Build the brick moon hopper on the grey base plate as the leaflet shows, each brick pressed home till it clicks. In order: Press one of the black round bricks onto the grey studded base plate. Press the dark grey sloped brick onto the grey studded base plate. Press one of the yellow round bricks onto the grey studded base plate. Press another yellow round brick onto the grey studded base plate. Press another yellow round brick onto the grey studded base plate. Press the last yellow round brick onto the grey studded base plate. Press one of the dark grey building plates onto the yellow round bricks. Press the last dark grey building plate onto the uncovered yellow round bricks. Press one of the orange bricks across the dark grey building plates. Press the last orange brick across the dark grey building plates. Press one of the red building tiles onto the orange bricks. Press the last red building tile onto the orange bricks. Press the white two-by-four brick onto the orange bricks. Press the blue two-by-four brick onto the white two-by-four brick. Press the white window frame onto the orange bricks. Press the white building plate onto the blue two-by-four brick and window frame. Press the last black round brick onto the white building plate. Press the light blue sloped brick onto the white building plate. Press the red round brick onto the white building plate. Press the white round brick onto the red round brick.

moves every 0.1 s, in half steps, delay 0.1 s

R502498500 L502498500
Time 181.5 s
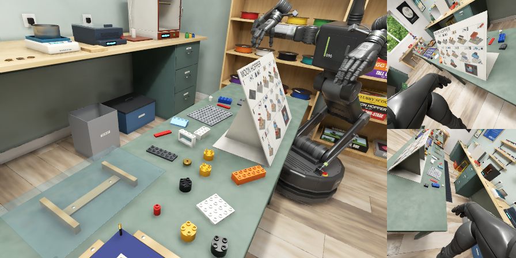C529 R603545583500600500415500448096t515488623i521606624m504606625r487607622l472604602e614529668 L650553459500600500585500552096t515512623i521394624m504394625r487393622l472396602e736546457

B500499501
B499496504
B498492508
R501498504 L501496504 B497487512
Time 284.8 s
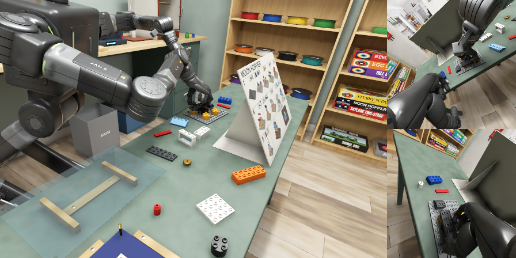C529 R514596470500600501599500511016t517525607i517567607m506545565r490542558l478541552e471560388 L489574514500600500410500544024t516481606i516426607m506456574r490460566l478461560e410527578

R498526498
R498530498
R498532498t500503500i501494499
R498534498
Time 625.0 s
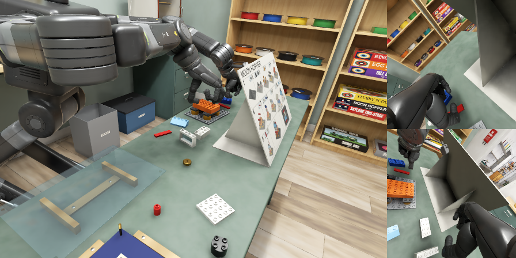C529 R515570413501600499598500518024t517519606i516574608m506543574r490540566l478539559e458520333 L552591490500600500433500426013t517473607i517433608m506456574r490460566l479461559e475527524

L492452500502520500500t500498500i501505500
L489456504500538500500i501505500
L487470504500552500500t500498500i501505500e478484551
L485484505500562500500t500497500i500505500
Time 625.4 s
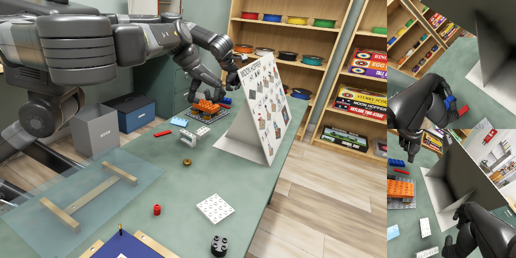C529 R515570413501600499598499518024t517519606i516574608m506543574r490540566l478539559e458520333 L551583490500600500424500435005t518468607i518440608m506456574r490460566l479461559e473523528

L485494503500566500500t500497500i500505500
L483500505500566500500t500497500i500505500
L483502505500568500500t500497500i501505500
L483500505500568500500t500497499e471512545
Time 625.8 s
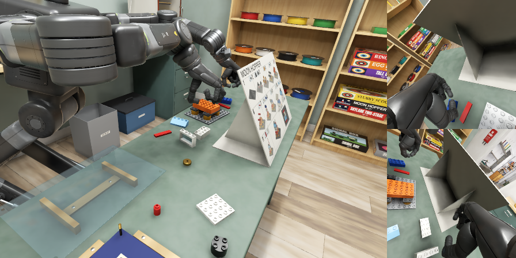C529 R515570413501600499598500518024t517519606i516574608m506543574r490540566l478539559e458520333 L548581492500600500403500474000t517465607i519445608m506457574r490460566l479461559e467522540

L485500505500568500500t500496499e472512539
L485500505500566500500t500497500e478514530
L485502503498562500500t500496500e484516521
L487514504498548500500t500496500i500501499e491522513
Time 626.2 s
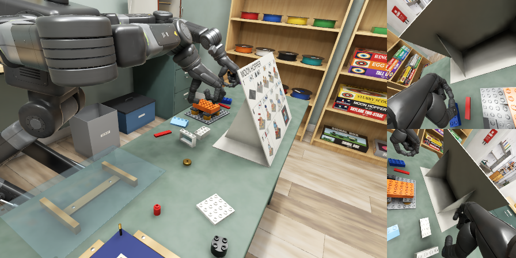C529 R515570413501600499598500518024t517519606i516574608m506543574r490540566l478539559e458520333 L546581493500600500402500521000t517462606i519448608m506456574r490460566l479461559e461523549

L489528502500532500500t500499499i500502498
L492550500502518500500t500498499i500503498m500500498r500500498l500499499
L495558497m500500497r500500497l500500498
L495550497t501498499m500500497l500500497
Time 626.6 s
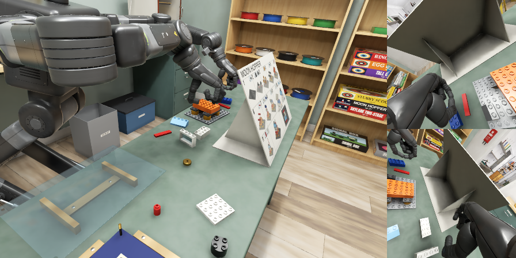C529 R515570413501600499598500518024t517519606i516574608m506543574r490540566l478539559e458520333 L544586494500600500411500545000t517460606i519448608m506456574r490460566l479461559e459527551

L495532497m500500497r500500497l500500497
L496512497m500500497
Lt500498499r499499498l500499499
L496500497
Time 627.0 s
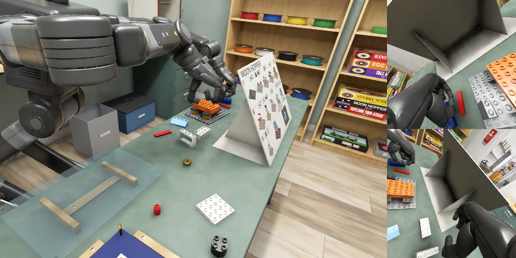C529 R515570413501600499598499518024t517519606i516574608m506543574r490540566l478539559e458520333 L544593494500600500411500545000t518460606i519449608m506456570r491460562l479461556e459530551

hold
hold
Lr500500499
hold
Lt500499499
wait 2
L498514498
L498530498
L498542498
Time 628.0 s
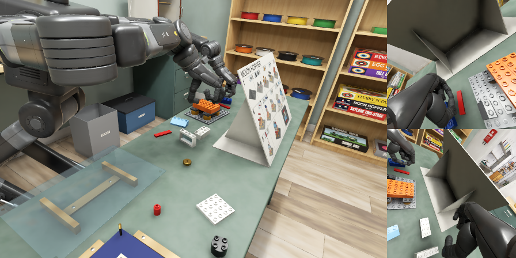C529 R515570413501600499598499518024t517519606i516574608m506543574r490540566l478539559e458520333 L544594494500600500411500545000t517461606i519449608m506456568r490459561l478460555e460531551

L496542497
L496536497
L495530497
L496522497e506512491
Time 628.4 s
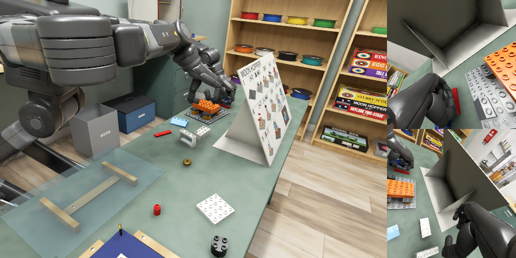C529 R515570413501600499598500518024t517519606i516574608m506543574r490540566l478539559e458520333 L544602494500600500411500545000t517461606i519449608m506456568r490459561l478460555e460534550

L496518497e508508489
L501512494
L508512491t501497499
L523512484t501496498i501502499m500500498r500499499l500500498
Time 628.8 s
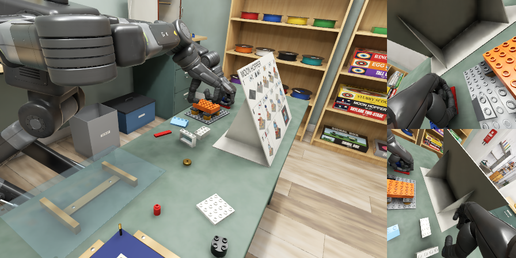C529 R515570413501600499598499518024t517519606i516574608m506543574r490540566l478539559e458520333 L545604494501600500411501545000t517461606i520450606m506456568r490459561l478460555e461535549

L534510480r500499498l500499498
L530510481m500500497r500499498
L517510485i500502500m500499498r500499498l501499499
L505510493
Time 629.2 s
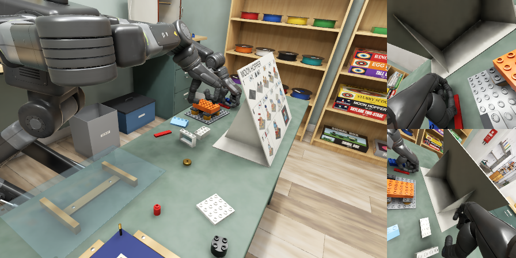C529 R515570413501600499598500518024t517519606i516574608m506543574r490540566l478539559e458520333 L551604491500600500411500545000t518461605i520450606m506456566r490458559l478459553e465536543

L497506495l500500499
L495496497i500503499l500500499
L495484497
L496468497t501500500i499498500m500500502r500501501l501501501
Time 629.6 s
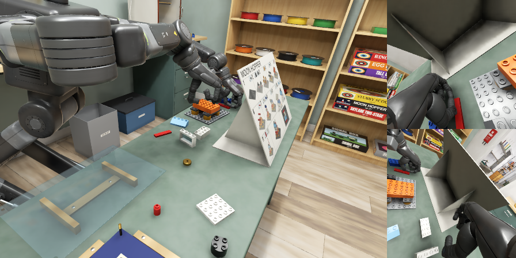C529 R515570413501600499598500518024t517519606i516574608m506543574r490540566l478539559e458520333 L553604490500600500411500545000t517461605i520450607m506455565r490458558l478459552e466536542

L496456497t500507502i498489501m500501506r500502503l500500503
L495470497t500510500i498484501m500501508r500502507l500501504
Lt499511501i498486501
L494500499t500508501i499492500r500500504
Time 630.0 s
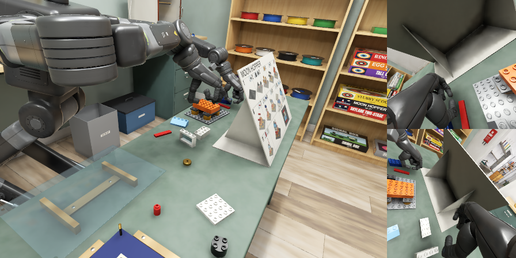C529 R515570413501600499598499518024t517519606i516574608m506543574r490540566l478539559e457520333 L553598490500600500411500545003t517466606i518440608m506457570r490460561l478459555e466534543

Lt500504501m500500502r500500502l500500502
Lt500501500
L496496497r500500501
L496490497l501500501
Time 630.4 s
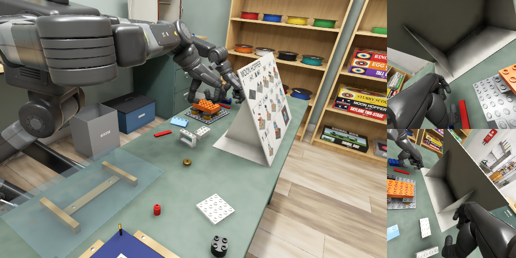C529 R515570413501600499598500518024t517519606i516574608m506543574r490540566l478539559e458520333 L553598490500600500411500545014t517474607i517432608m506457574r490460565l478460558e465534543

L496476497500494500500
L496456497500486500500e503478496
L496450497500472500500l500501501e503468495
L495460497500456500500
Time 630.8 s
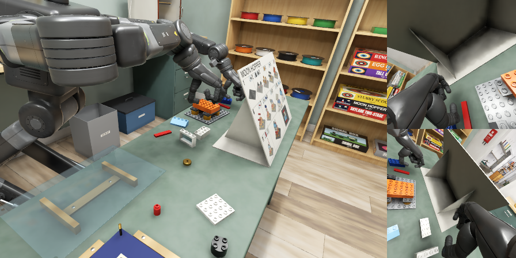C529 R515570413501600499598500518024t517519606i516574608m506543574r490540566l478539559e458520333 L553593490500600500409500542014t517473607i517432608m506457574r490460566l479460558e465531544

L493478495500444500500
L495490497500436500500
L496498497500432500500
L495502497500432500500
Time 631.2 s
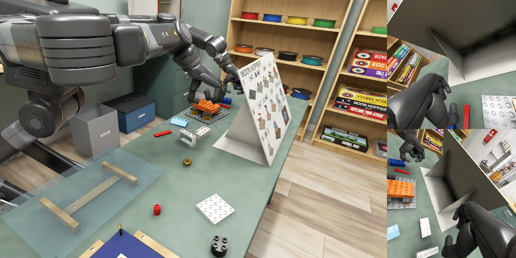C529 R515570413501600499598500518024t517519606i516574608m506543574r490540566l478539559e457520333 L552587490500600500400500507014t517473607i517432608m506457574r490460566l478461559e466525542

L495502497502432500500e525496454
L495500497502432500500
L496498497500434500500
L495500497500436500500
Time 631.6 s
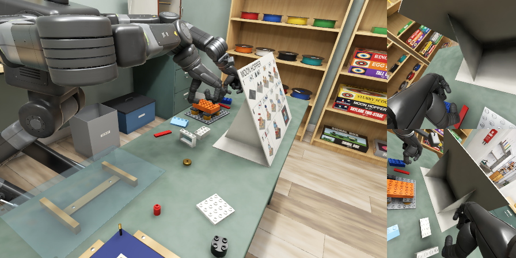C529 R515570413501600499598500518024t517519606i516574608m506543574r490540566l478539559e458520333 L552587490500600500408500461014t517473607i517432608m506457574r490460566l478461559e471524534

L495502497500444500500
L496504497502458500500
L496508497500474500500e512508468
L496518497
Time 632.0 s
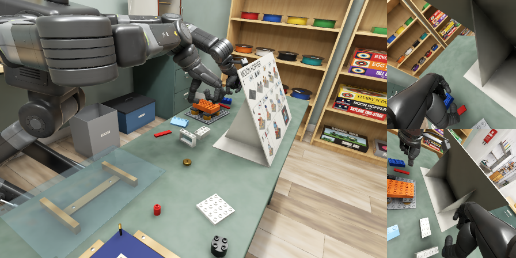C529 R515570413501600499598500518024t517519606i516574608m506543574r490540566l478539559e458520333 L552587490500600500430500429014t517473607i517432608m506457574r490460566l478461559e475525525

L496518499500498500500
L496518499
L498510498
hold
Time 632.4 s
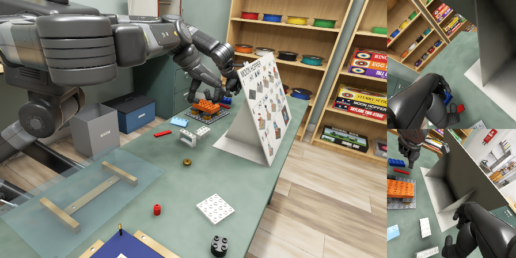C529 R515570413501600499598499518024t517519606i516574608m506543574r490540566l478539559e458520333 L552591490500600500433500426014t517473607i517432608m506457574r490460566l478461559e475526523

hold
hold
hold
L496500499
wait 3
L496492497t500495500i500505500
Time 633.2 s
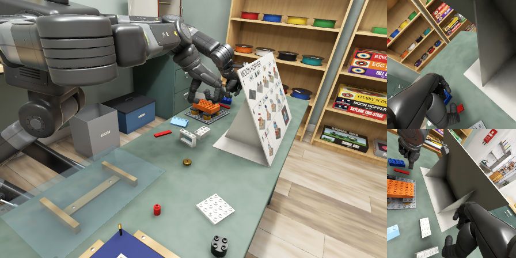C529 R515570413501600499598500518024t517519606i516574608m506543574r490540566l478539559e458520333 L552591490500600500433500426014t517473607i517432608m506457574r490460566l478461559e475526523

L496482497
L494464499500508500500i501505500
L492452500500520500500i501505500
L489456504500538500500i501505500
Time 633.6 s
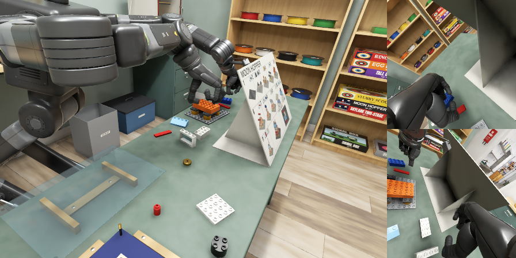C529 R515570413501600499598500518024t517519606i516574608m506543574r490540566l478539559e458520333 L551586490500600500430500428007t517469607i518437608m506457574r490460566l478461559e475524524

L487470504500552500500t500498500i500505500e478486551
L485486505500560500500t500497500i500505500
L485494505500564500500t500496500i500505500
L483500505500568500500i501505500
